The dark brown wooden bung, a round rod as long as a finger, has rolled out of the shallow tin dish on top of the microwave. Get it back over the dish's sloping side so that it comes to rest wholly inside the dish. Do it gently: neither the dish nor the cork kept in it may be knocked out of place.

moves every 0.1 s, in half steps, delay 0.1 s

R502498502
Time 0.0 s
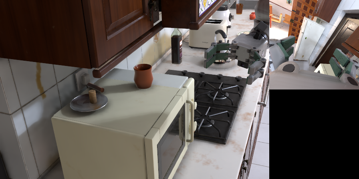C526 R553583440432513428427488567112

R499500504508498503500
R491504509521492509500
R482508517537486517500
R473512524549482521500
R466514529562478525500
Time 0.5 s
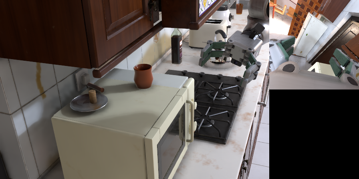C526 R550585442436522427424470557112

R460516534571476528460
R459518536575474532460
R457520536577474531460
R457520536577474531467
R457518536577474531500
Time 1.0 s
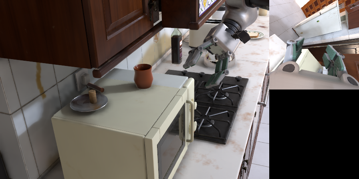C526 R538590451443552436430428504072

R457516538577474531500
R455516539577474529500
R455516539579474529500
R455516539579472529500
R457516538578472525500
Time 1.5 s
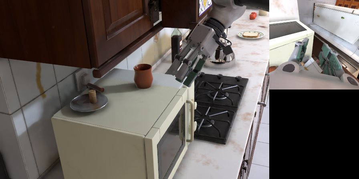C526 R526596461439571465458434438045

R457516540580472523500
R457516540581470519500
R457516540581470515500
R455516541580470511500
R457516540582470509500
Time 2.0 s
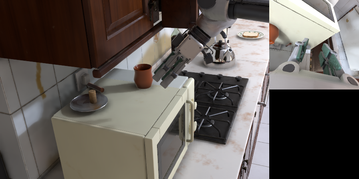C526 R513601471433574499491490401045

R457516540584470506500
R457514540583470504500
R457514540583470502500
R457516540583470502500
R457516540583470502500
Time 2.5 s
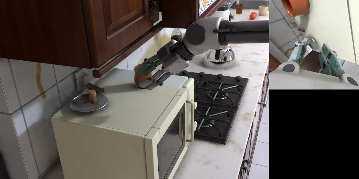C526 R500605482426561529519560422045

R456516543585468502500
R457516540581470501500
R463514538576476497500
R465514535574480495500
R461514536580480495500
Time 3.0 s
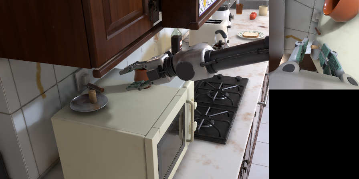C526 R488610492417536542534593488045

R457516540586482492500
R456516543589482487500
R454516545588480481500
R454514547587478473500
R458514548582478464500
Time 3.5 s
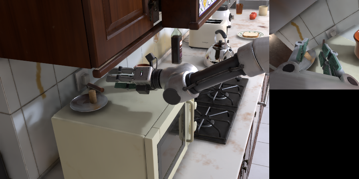C526 R475614502411514544541567562045

R467512549568480456500
R474510546554486452500
R486506540538494456500
R492502529527498462500
R497496521516502473500
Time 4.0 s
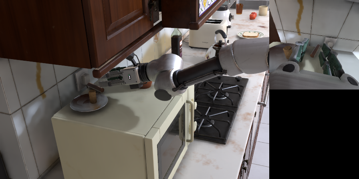C526 R466618513413528540544511589045

R500496514510502484500
hold
hold
R504496501500500500500
hold
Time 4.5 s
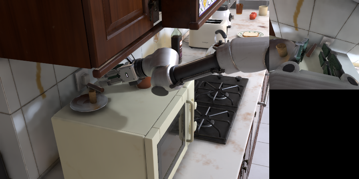C526 R466617515416534543545500589045

hold
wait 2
R504494501
R506494501
R506494501
hold
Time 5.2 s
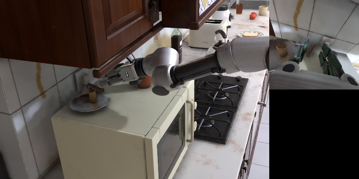C526 R466617515416534543545500589045

hold
hold
R486504504500502498500
R469512508498504498500
R459522510498504498500
R463520511498504498500
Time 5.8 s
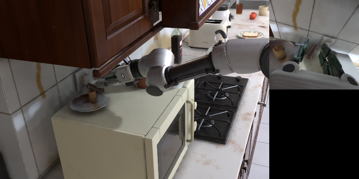C526 R461619516417535544547500588045

R473520512
R484520514497500496465
R492516513
R497510508
R501502504
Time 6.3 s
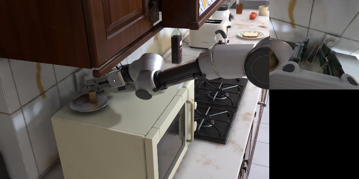C526 R455625519419538544548501588038

R502500502
R502500502500500500492
hold
hold
hold
R499486494503498504500
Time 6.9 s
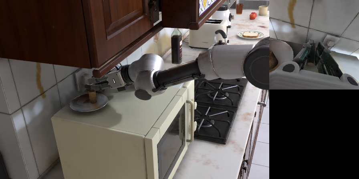C526 R455625519418538544548501588016

R494472485503496510500
R486458470504494514500
R478452457503494518500
R470454444503492518500
R464460434503490518500
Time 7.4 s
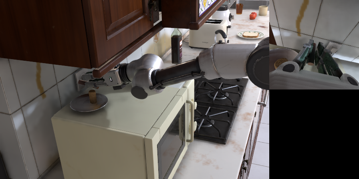C526 R451617512413527541544503590016

R466472432502488512500
R472482433501488508500
R486490441500490502500
R497496448498492498500
R506500459497492494500
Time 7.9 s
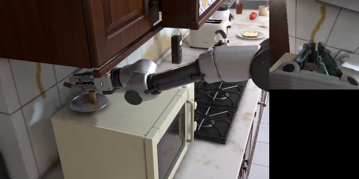C526 R443613495408521534535505593016

R510502470499494494500
R508502487
hold
hold
hold
hold
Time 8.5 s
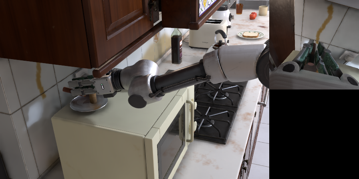C526 R444614490408524530532504595016

hold
R504494501
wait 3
R510500486499496494500
R518504473499494490500
R526512470498494488500
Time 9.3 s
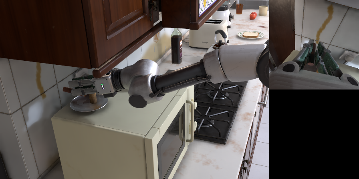C526 R444614489408525530532504595016

R527522478498494488500
R527524488500494488500
R525522494501494490500
R522516499501496492500
R516512500
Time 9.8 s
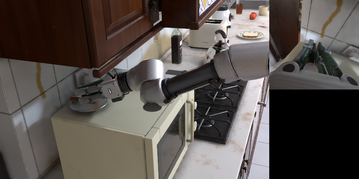C526 R451619484410535525527501596016

R512510500499498496500
R508506503
hold
R504498501
hold
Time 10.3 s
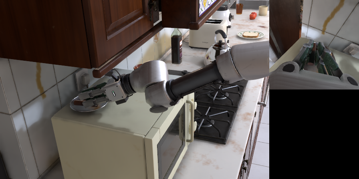C526 R453622484410538524526501597016

hold
R502498502500500500510
R502498502500500500508
R504496501
hold
hold
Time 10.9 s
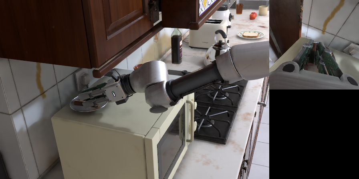C526 R453622484411538524526501597024

hold
hold
R510492499503498504500
R520486495505496507500
R529482492508494513500
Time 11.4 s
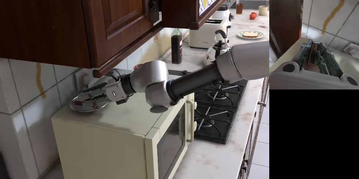C526 R453622484410537523525500597024

R535480491510492517500
R541482492509494519500
R547486491506496515540
R557482488501498508540
R564474485498498498540
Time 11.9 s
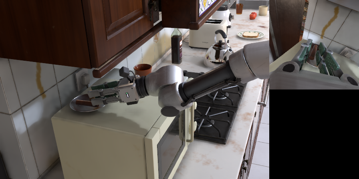C526 R462618481405523521520496598024

R563466485495500491540
R557462488494502487540
R549460489492504487540
R543460492492506487540
R536466495494506489540
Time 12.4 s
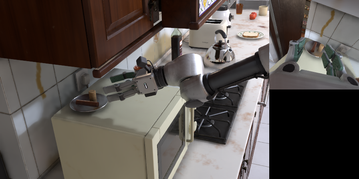C526 R477610477407530521521499598064

R528472496497504490540
R522478497497504494521
R516484500499502496500
hold
R504496501500500500500
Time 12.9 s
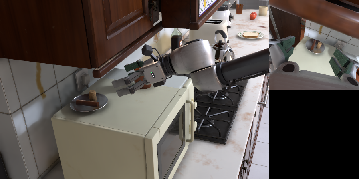C526 R483604476411538524526500597112

hold
hold
hold
hold
hold
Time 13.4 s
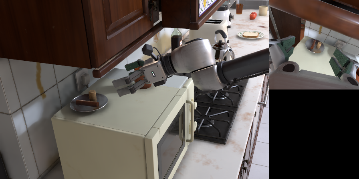C526 R483604476411538524526500597112

hold
hold
hold
hold
hold
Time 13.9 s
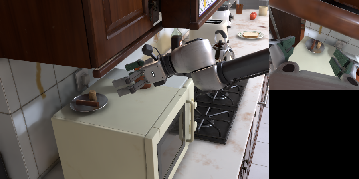C526 R483604476411538524526500597112

done
